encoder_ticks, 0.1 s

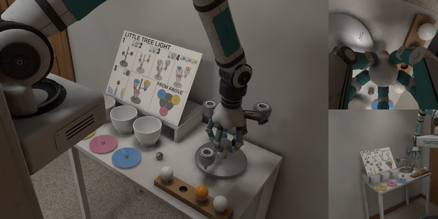R joints 29 54 100 0 26 -167, 518 -255 198, 0 0 -100, -74 67 0, 38, tips 0 -27 147, 26 -9 146, 16 22 146, -16 22 146, -26 -9 146. Torso joints 870. Base. Camera -235 -526 845, 69 46 -55, 56 -83 0
2379,2659,3184,2045,2349,151,38,0,-27,147,26,-9,146,16,22,146,-16,22,146,-26,-9,146,870,0,0,2048

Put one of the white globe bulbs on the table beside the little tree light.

2378,2681,3174,2045,2336,152,24,0,-18,143,15,-4,141,10,11,141,-9,12,141,-15,-4,141,870,0,0,2048
